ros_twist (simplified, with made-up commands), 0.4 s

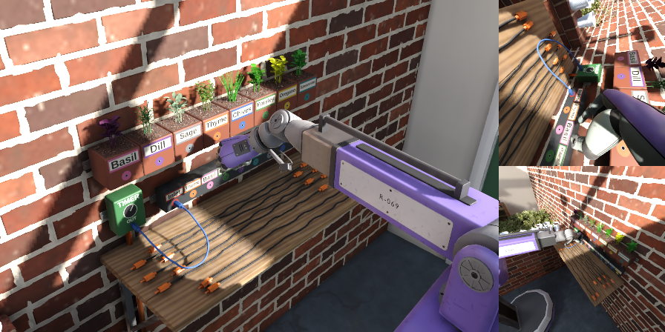R 753 -79 186, 58 -31 -75, 42 91 -4, 7, tips 15 29 122, 15 66 123, 6 36 87, -9 32 79, -18 32 70. Base. Camera -41 696 878, 58 -62 -53, -73 -68 0

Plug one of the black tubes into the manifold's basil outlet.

twist: {linear: {x: -0.022, y: -0.263, z: -0.017}, angular: {x: -0.14, y: -0.11, z: -0.71}}
gripper: {position: 0.007}
thumb: {thumb_x: 0.000, thumb_y: 0.000, thumb_z: 0.000}
index: {index_x: 0.000, index_y: 0.000, index_z: 0.000}
middle: {middle_x: 0.000, middle_y: 0.000, middle_z: 0.000}
ring: {ring_x: 0.000, ring_y: 0.000, ring_z: 0.000}
little: {little_x: 0.000, little_y: 0.000, little_z: 0.000}
cmd_vel: {linear: {x: 0.000, y: 0.000}, angular: {z: 0.000}}
